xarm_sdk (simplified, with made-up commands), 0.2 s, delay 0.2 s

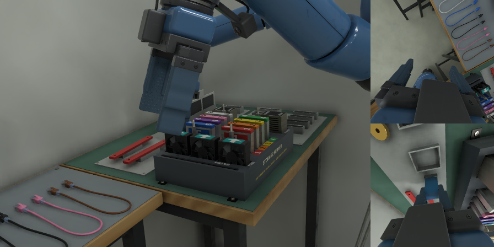R 617 53 57, 0 27 -96, -100 0 0, 31. L 322 503 236, 22 26 -94, 77 -64 0, 94. Base. Camera 48 850 352, 54 -79 -29, -84 -55 -7
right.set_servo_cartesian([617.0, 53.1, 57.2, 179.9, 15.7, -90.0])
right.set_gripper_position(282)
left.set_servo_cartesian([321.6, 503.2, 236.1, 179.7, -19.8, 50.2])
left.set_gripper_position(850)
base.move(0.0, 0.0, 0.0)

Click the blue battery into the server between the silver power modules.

right.set_servo_cartesian([616.9, 53.0, 70.9, 179.9, 15.7, -90.1])
right.set_gripper_position(0)
left.set_servo_cartesian([321.5, 503.1, 236.1, 179.7, -19.8, 50.2])
base.move(0.1, 0.1, 0.0)
